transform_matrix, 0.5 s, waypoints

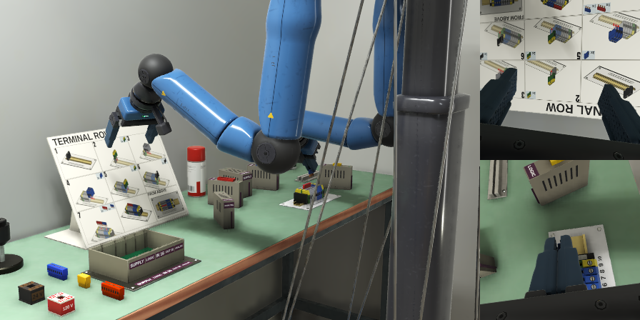R 380 -389 99, 3 -70 -71, -100 -4 0, 5. L 532 216 248, 63 -23 -74, 34 94 0, 94. Base. Camera -564 1248 490, 59 -79 -20, -80 -60 0
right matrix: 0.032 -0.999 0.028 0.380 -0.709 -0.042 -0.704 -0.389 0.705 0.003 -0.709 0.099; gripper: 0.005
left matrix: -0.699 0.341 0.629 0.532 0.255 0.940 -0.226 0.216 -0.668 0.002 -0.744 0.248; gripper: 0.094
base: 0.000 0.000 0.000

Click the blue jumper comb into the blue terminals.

right matrix: 0.008 -1.000 0.004 0.357 -0.709 -0.008 -0.705 -0.362 0.705 0.002 -0.709 0.087; gripper: 0.000
left matrix: -0.699 0.341 0.628 0.532 0.256 0.940 -0.226 0.216 -0.668 0.003 -0.744 0.248
